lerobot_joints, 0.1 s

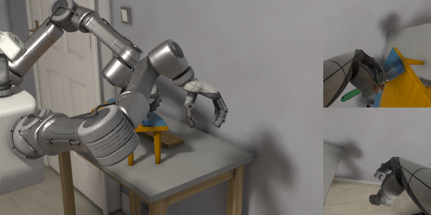R joints 121 112 -96 134 84 -84 70, 484 -462 268, 1 0 -100, 91 -42 1, 53, tips 13 16 134, 25 85 136, 7 86 135, -11 86 131. L joints 137 19 -99 92 -92 82 -116, 517 -107 206, 25 55 -80, -93 37 -3, 30, tips 14 -25 134, 27 -72 135, 8 -72 135, -11 -47 60. Torso joints 506. Base. Camera -323 -1370 745, 55 76 -34, 81 -59 -2
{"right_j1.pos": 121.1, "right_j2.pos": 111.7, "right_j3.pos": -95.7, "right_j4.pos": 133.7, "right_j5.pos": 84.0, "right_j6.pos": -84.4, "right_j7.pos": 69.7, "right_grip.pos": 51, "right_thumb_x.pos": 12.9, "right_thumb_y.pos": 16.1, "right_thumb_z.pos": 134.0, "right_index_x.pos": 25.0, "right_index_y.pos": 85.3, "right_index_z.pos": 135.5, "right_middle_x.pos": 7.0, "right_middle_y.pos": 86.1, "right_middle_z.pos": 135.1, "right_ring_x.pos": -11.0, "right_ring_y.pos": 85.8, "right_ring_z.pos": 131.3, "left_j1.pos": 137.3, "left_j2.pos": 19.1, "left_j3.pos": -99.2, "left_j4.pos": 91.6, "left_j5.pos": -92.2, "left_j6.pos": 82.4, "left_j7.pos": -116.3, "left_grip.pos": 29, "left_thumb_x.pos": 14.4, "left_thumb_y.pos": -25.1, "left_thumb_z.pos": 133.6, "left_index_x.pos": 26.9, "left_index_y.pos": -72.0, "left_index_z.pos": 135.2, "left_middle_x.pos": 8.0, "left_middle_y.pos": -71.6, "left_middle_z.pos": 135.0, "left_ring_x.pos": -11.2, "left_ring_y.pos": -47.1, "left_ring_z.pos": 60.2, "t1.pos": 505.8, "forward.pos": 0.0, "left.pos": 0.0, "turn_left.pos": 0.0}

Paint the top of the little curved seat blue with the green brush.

{"right_j1.pos": 121.1, "right_j2.pos": 111.6, "right_j3.pos": -95.7, "right_j4.pos": 133.7, "right_j5.pos": 84.0, "right_j6.pos": -84.4, "right_j7.pos": 69.7, "right_grip.pos": 52, "right_thumb_x.pos": 12.7, "right_thumb_y.pos": 15.9, "right_thumb_z.pos": 134.0, "right_index_x.pos": 24.9, "right_index_y.pos": 85.6, "right_index_z.pos": 135.2, "right_middle_x.pos": 6.9, "right_middle_y.pos": 86.2, "right_middle_z.pos": 135.0, "right_ring_x.pos": -10.9, "right_ring_y.pos": 86.0, "right_ring_z.pos": 131.3, "left_j1.pos": 136.3, "left_j2.pos": 22.5, "left_j3.pos": -101.6, "left_j4.pos": 94.0, "left_j5.pos": -91.4, "left_j6.pos": 85.0, "left_j7.pos": -113.0, "left_grip.pos": 15, "left_thumb_x.pos": 12.4, "left_thumb_y.pos": -67.1, "left_thumb_z.pos": 116.6, "left_index_x.pos": 22.8, "left_index_y.pos": -50.4, "left_index_z.pos": 127.3, "left_middle_x.pos": 6.0, "left_middle_y.pos": -50.7, "left_middle_z.pos": 125.1, "left_ring_x.pos": -11.2, "left_ring_y.pos": -47.1, "left_ring_z.pos": 60.2, "t1.pos": 505.8, "forward.pos": -0.1, "left.pos": 0.0, "turn_left.pos": 0.0}
